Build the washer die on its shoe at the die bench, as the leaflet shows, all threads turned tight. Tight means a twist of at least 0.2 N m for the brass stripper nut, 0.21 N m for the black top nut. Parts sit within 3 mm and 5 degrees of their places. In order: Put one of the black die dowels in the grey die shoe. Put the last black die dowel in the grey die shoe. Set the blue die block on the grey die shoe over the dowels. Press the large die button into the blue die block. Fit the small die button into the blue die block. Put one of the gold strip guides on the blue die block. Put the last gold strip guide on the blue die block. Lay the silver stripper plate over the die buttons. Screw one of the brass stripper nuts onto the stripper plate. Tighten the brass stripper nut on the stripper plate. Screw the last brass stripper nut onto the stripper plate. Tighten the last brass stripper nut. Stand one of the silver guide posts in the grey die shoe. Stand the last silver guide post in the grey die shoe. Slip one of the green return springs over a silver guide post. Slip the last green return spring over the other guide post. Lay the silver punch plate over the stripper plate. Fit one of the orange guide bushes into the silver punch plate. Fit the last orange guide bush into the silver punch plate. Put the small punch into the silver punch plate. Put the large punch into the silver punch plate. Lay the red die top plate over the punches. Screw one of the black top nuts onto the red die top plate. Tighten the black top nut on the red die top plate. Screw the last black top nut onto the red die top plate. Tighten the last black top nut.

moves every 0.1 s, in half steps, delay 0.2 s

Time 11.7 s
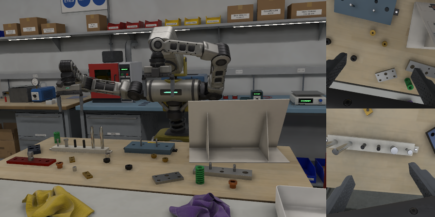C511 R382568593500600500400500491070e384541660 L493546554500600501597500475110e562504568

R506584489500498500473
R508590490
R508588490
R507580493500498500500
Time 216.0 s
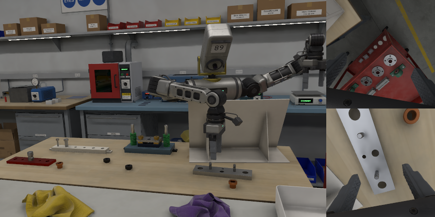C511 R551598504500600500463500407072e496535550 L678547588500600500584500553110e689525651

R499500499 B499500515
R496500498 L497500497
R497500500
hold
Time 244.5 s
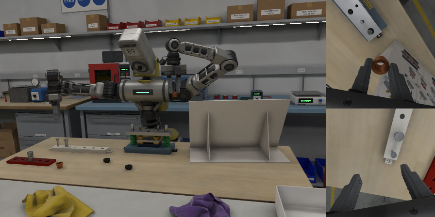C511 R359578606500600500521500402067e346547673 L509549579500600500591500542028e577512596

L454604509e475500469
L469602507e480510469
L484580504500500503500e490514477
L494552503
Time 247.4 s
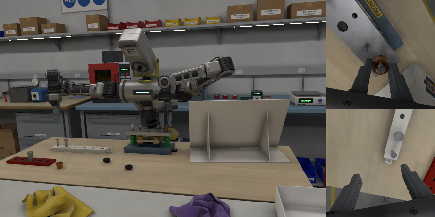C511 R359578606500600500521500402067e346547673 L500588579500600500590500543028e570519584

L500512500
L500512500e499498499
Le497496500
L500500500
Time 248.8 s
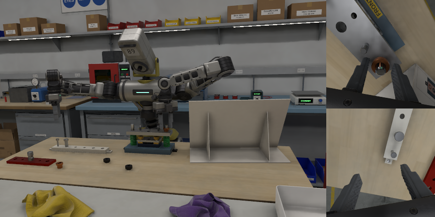C511 R359578606500600500521500402067e346547673 L499589579500600500590500543038e570518584

L499494501
L500484503
L499486501
L499492501
hold
L500500500
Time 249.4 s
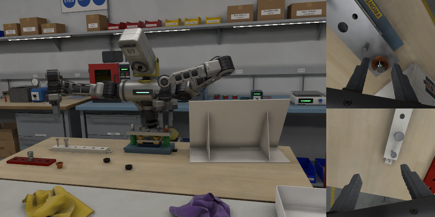C511 R359578606500600500521500402067e346547673 L499587580500600500590500543038e570518584

L500500500500500500481
hold
hold
hold
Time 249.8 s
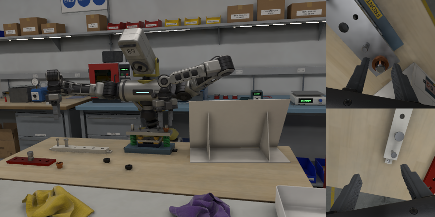C511 R359578606500600500521500402067e346547673 L499587580500600500590500543019e570517584

L500502500
L500506500
L500512500
L500514500
L500514500
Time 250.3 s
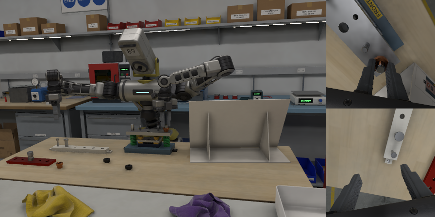C511 R359578606500600500521500402067e346547673 L499588580500600500590500543019e570518584

L500518500
L500524500
L500528500
L500530500
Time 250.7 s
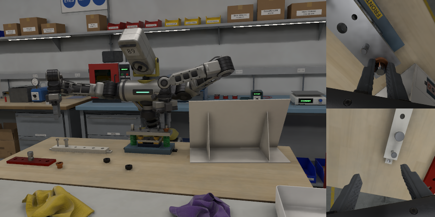C511 R359578606500600500521500402067e346547673 L499589580500600499590500543019e570518583

L500530500
L500530500
L500532500
hold
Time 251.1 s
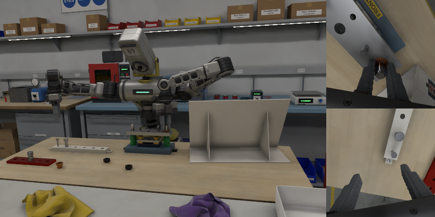C511 R359578607500600500521500402067e346547673 L499591580500600499590500543019e569519583

hold
R505504482 L500518500
R512508462500502500476 L500502500
R524520432500504500500 L500486500
R534532407500504500500 L500466500
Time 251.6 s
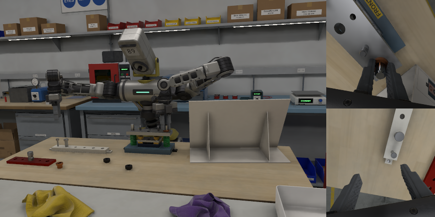C511 R360578604500600500521500402067e346546670 L499591580500600499590500543019e569519583

R539546391500504500500 L500438500
R542556386500506500500 L501414499e509472527
R544560382500506500500e529490387 L512400495e514472533
R544562382499506501500e541496387 L527396489e521484532
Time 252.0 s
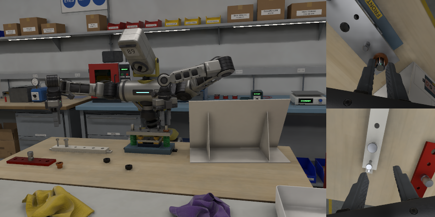C511 R367586583500600500518500402043e348542648 L499581580500600500590500543019e571516587

R544562382497506500500 L556396473e535504536
R544562382497506500500 L584400461e544518539
R541554387499504501500 L601414454e544528536
R536544400499504501500 L608434450e538532527
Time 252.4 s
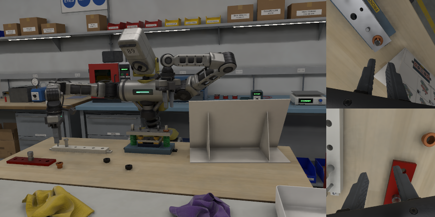C511 R376600557501600501513500401043e358543623 L508558575499600500590501543019e579516595

R526530428 L613464449e536538521
R515516457497502500500 L611486450500498497500e533532527
R505506482 L606498452e525514537
L595502456e518502535
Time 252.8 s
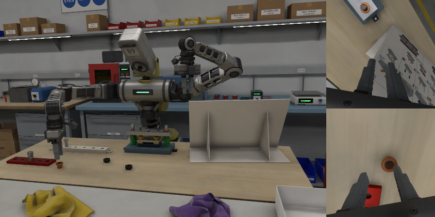C511 R383608538500600501510501401043e370547608 L531545564499600500590501543019e587523600

L569508469e512504522
L540512482e507506510
L517508489
R500500500
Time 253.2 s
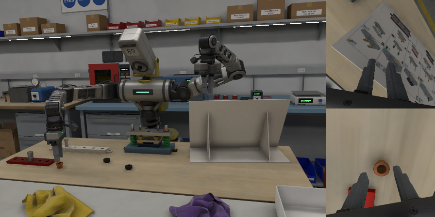C511 R383608537500600500510500401043e371547608 L549546556499600500590501544019e590524606

L501502499
hold
L500502500
hold
hold
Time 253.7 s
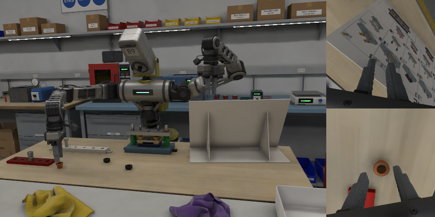C511 R383608537500600500510500401043e371547608 L550547555500600500590500544019e590524606

R499502501
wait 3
R501508499
R503516497
R503520497
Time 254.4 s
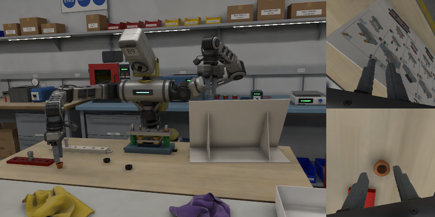C511 R383609537500600500510500401043e370548608 L550547555500600500590500544019e590524606

R501520499
R500514500
R499508499500500500460
R500504500500500500460
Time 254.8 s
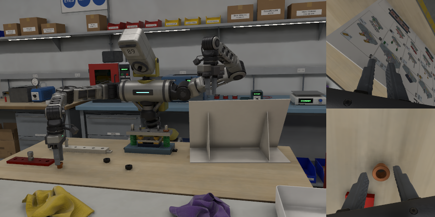C511 R383613537500600500510500401043e371550608 L550547555500600500590500544019e590524606

R500502500500500500460
R500500500
hold
R500500500500500500490
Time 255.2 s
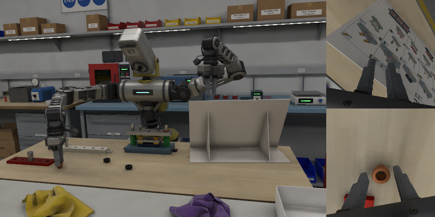C511 R383614537500600500510500401031e371550608 L550547555500600500590500544019e590524606

R500500500500500500490
R500500500500500500490
R500498500
R500488500
R500472500
R504446502
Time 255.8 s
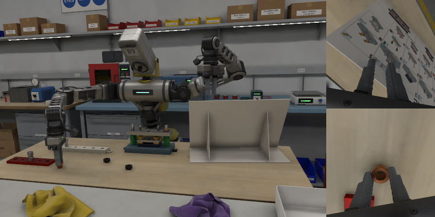C511 R383613537500600500510500401027e371549608 L550547555500600500590500544019e590524606

R511422506
R530408524
R555406542
R578406559
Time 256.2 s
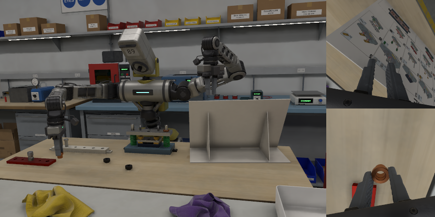C511 R387597539500600499510499400027e370542610 L550547555500600500590500544019e590524606

R593410569
R597428574e499452517
R598448575
R598474575
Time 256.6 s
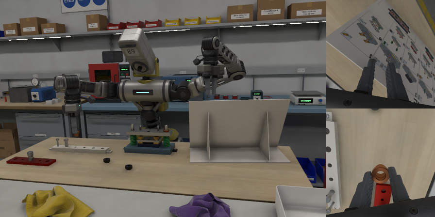C511 R406578553500600499510499401027e368532614 L550547555500600500590500544019e590524606

R600492574
R600498574
R601500575
R600502574e539478478
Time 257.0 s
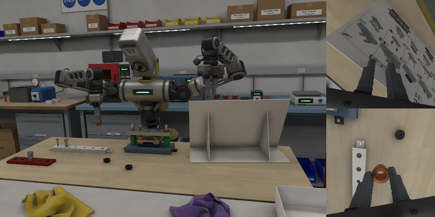C511 R427575569499600499510499401027e371527613 L550547555500600500590500544019e590524606

R597502574e546474477
R593500569e552474477
R582500560501500499500e553476478
R556504541
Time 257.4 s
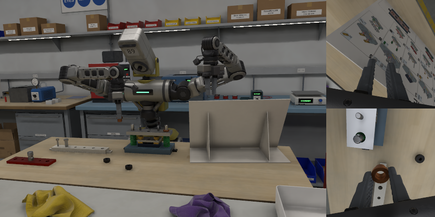C511 R449575584500600499510499401027e381521608 L550547555500600500590500544019e590524606

R530510524
R512516510
R504520502
R501514499
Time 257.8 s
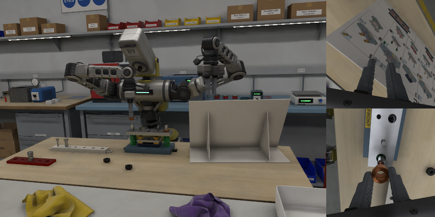C511 R457577591500600500510500400027e387520605 L550547555500600500590500544019e590524606

hold
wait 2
R499500499
R500504494
R502508496
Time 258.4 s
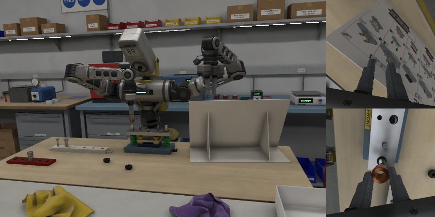C511 R458579590500600500510500401027e387521605 L550547555500600500590500544019e590524606

R503508497
R501508499
R500510500
R500510500
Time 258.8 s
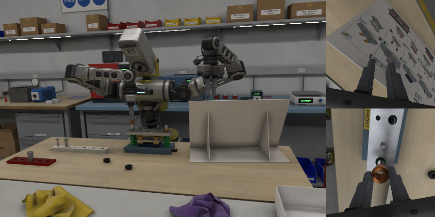C511 R458580590500600500510500401027e387522604 L550547555500600500590500544019e590524606

R500510500
R500510500
R500510500
R500510500
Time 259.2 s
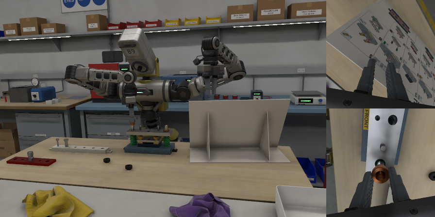C511 R458583590500600500510500401027e387523604 L550547555500600500590500544019e590524606

R499510501
R499510501
R500510500
R501510499
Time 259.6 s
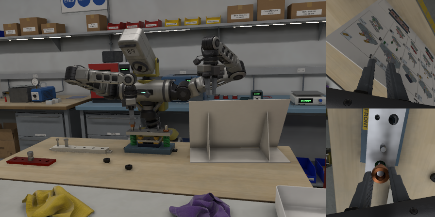C511 R458585590500600500510500401027e387524603 L550547555500600500590500544019e590524606

R500510500
R500510500
R500510500
R500510500
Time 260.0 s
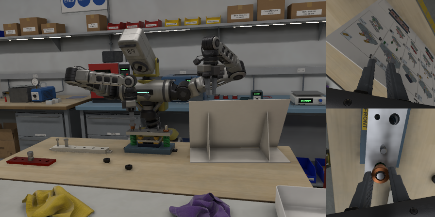C511 R458587590500600500510500401027e387525603 L550547555500600500590500544019e590524606

R500510500
R500508500
R500508500
R500508500
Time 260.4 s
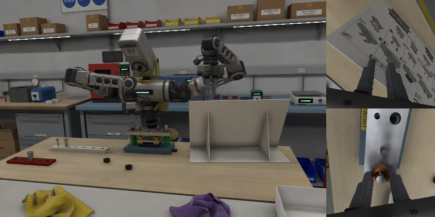C511 R458589590500600500510500401027e387526602 L550547555500600500590500544019e590524606

hold
hold
hold
R500494500
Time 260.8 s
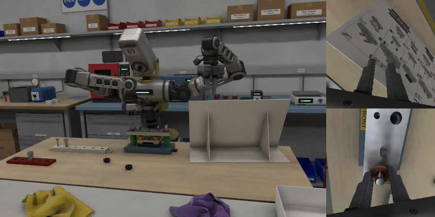C511 R458591590500600500510500401027e387526602 L550547555500600500590500544019e590524606

R500490500500502500500
R500490500500518500500
R500494500500538500500
R500496500500562500500
R500498500500580500500e505474509
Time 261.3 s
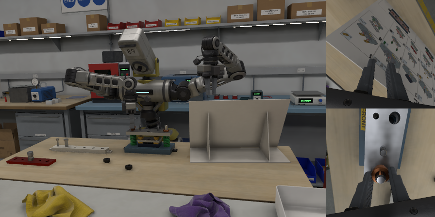C511 R458589590500600500500500400027e387525602 L550547555500600500590500544019e590524606

R500500500500582500500
R500500500500570500500
R500500500500542500500
hold
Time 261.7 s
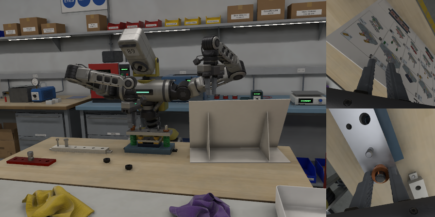C511 R458589590500600500447500415027e388520604 L550547555500600500590500544019e590524606

R500504500
R500506500
R499510499
R499512499
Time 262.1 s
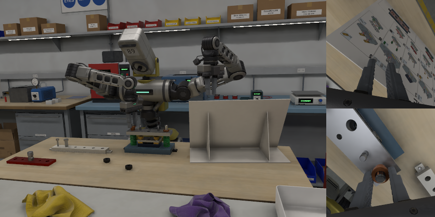C511 R458589590500600500437500423027e389520604 L550547555500600500590500544019e590524606

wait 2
R499504499
R499502499
R499500499
R500500500500500500511
hold
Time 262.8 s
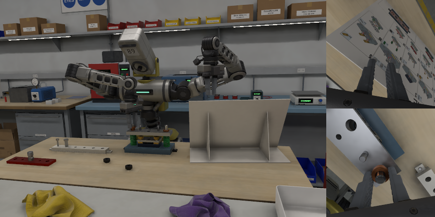C511 R458590590500600500437500422027e389520604 L550547555500600500590500544019e590524606

hold
hold
R500498500
R500490500
R500484500
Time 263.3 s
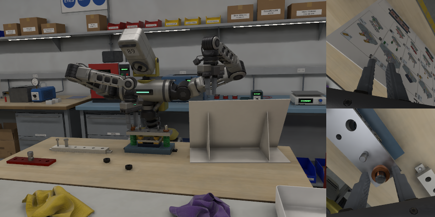C511 R458589590500600500437500422038e389520604 L550547555500600500590500544019e590524606

R500486500
hold
hold
R500500500500500500481
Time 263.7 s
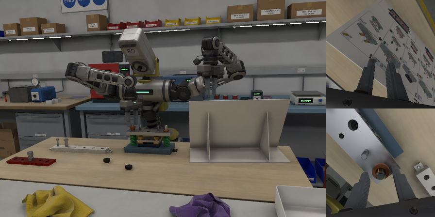C511 R458587590500600500437500422038e388519605 L550547555500600500590500544019e590524606

hold
hold
hold
hold
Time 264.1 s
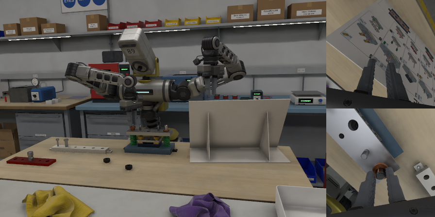C511 R458587590500600500437500422019e388519605 L550547555500600500590500544019e590524606

R500506500
R500512500
R500516500
R500516500
R500522500
R500526500
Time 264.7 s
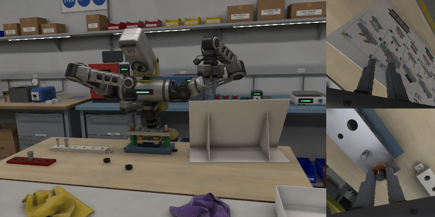C511 R458588590500600500437500423019e388520604 L550547555500600500590500544019e590524606

R500530500
R500532500
R500536500
R500534500
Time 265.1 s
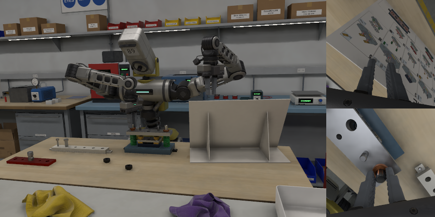C511 R458590590500600499437500423019e389521604 L550547555500600500590500544019e590524606

R500532500
hold
hold
R500516500
R500502500
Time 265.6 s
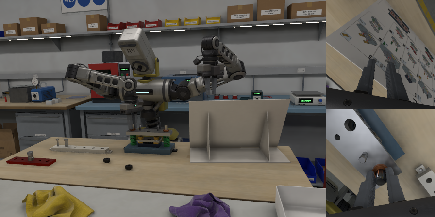C511 R458591590500600499437499423019e389521604 L550547556500600500590500544019e590524606

R500490500
R500474500
R500454500e499474514
R499446499
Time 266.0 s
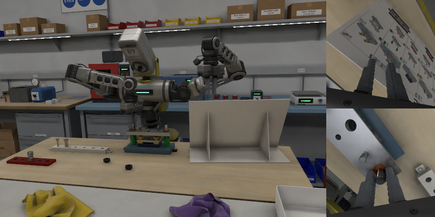C511 R458588590500600500437500422019e388520604 L550547555500600500590500544019e590524606

R493458501500502500500
R480476502500506500510
R449490503500518500500
R415498505500528500500
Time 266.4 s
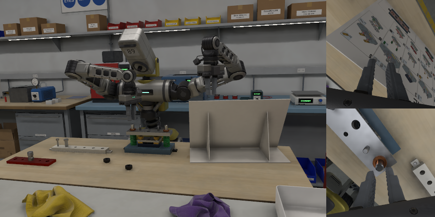C511 R456579590500600500435500424029e386516608 L550547555500600500590500544019e590524606

R391502505500536500500
R378506506500540500500
R374512507501542501500e411526587
R372520508501542501500e421532591
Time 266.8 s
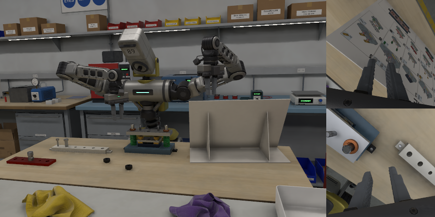C511 R434579591501600499418500443029e368519622 L550547555500600500590500544019e590524606

R372528508501542501500e428544593
R374538507501542501500e436554593
R374544507500542503500e449556593
R372546505500542503500
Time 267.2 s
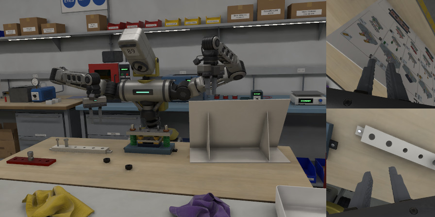C511 R406585594501600500404501472029e352529642 L550547555500600500590500544019e590524606

R371544507501542501500
R371542507500542500500
R378536506500540503500
R389528506500536503500
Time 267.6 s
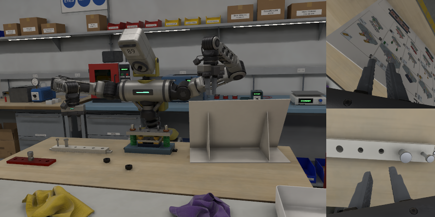C511 R378595596501600500400501504029e346541661 L550547555500600500590500544019e590524606

R422518504500526503500
R455510501500514503500
R480504499
R493500498500502500500
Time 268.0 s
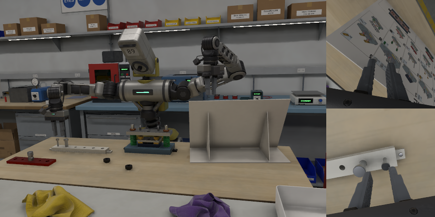C511 R361599598500600500403500524029e346546668 L550547555500600500590500544019e590524606

hold
R500500500
R500502500
R501510499
R500518497
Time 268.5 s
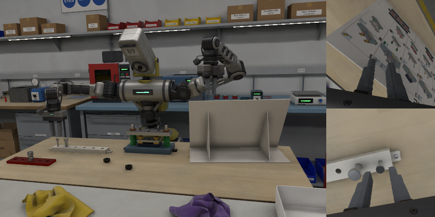C511 R360599598500600500403500525029e346546668 L550547555500600500590500544019e590524606

R500520497
R499518499
R500514500
R500508500500500500471
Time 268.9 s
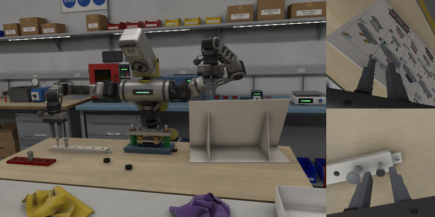C511 R360603597500600500403500525029e345547668 L550547555500600500590500544019e590524606

hold
hold
hold
hold
